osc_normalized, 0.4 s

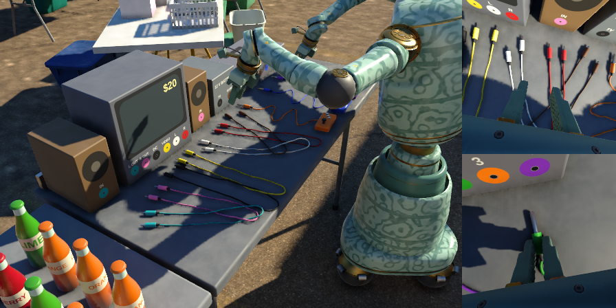R 589 -183 15, 38 3 -92, 7 -100 0, 11. L 500 458 180, 38 -2 -93, 2 -100 2, 32. Base. Camera -146 1423 804, 46 -66 -59, -84 -55 -4

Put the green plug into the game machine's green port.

[0.004, 0.001, 0.041, 0.000, 0.000, 0.000, 1.00, 0.024, -0.126, -0.041, 0.000, 0.000, 0.000, 0.42, 0.000, 0.000, 0.000]
